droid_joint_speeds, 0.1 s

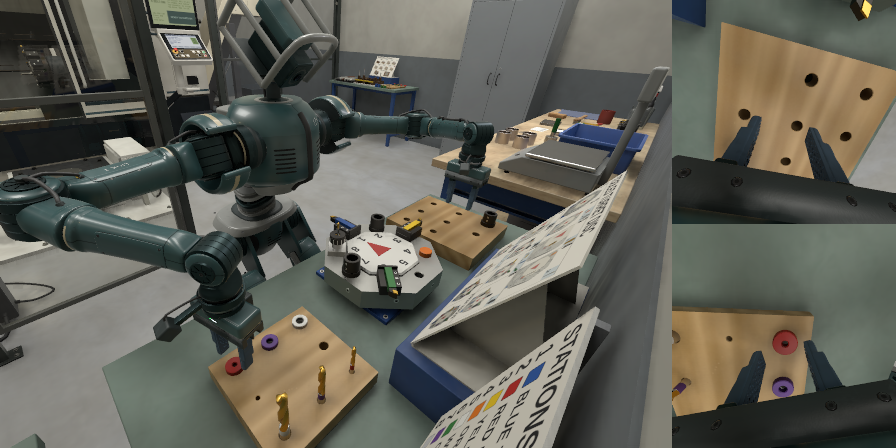R joints 110 89 -117 116 -92 84 -70, 350 -416 872, 0 0 -100, -99 -13 0, 47. L joints 86 55 -78 93 88 -100 -60, 488 309 942, 0 0 -100, -99 12 0, 54. Torso joints 336. Base. Camera 687 -593 1350, -51 69 -51, 79 61 4

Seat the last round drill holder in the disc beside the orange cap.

[-0.01, -0.01, -0.01, -0.01, 0.00, -0.01, 0.00, 0.57, 0.03, -0.18, -0.07, -1.07, -0.16, 0.06, -0.39, 0.51, 0.002, 0.000, 0.000, 0.00]
